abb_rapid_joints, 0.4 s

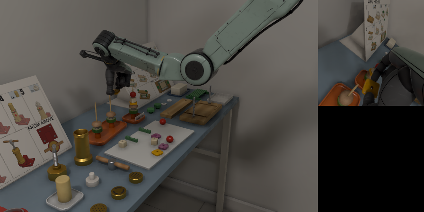R joints -2 36 68 -37 -94 82, 742 -103 166, 10 0 -99, 11 -99 1, 15, tips 22 32 129, 24 79 131, 8 53 78, -13 50 69. Torso joints 720. Camera 38 876 577, 43 -83 -36, -89 -46 0
MoveAbsJ [-1.7,35.5,68.4,-37.2,-93.7,81.6], vmax, fine, tool0;
g_MoveTo 15.1;
Set_thumb [22.2,31.9,129.0];
Set_index [23.5,79.0,130.7];
Set_middle [8.1,53.2,78.2];
Set_ring [-13.3,50.1,69.5];
Set_torso [719.6];

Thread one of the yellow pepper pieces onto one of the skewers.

MoveAbsJ [-1.1,38.8,62.9,-34.2,-90.8,83.8], vmax, fine, tool0;
g_MoveTo 11.0;
Set_thumb [22.0,33.8,127.6];
Set_index [24.0,75.4,129.5];
Set_middle [8.1,52.7,78.8];
Set_ring [-13.3,50.2,69.4];
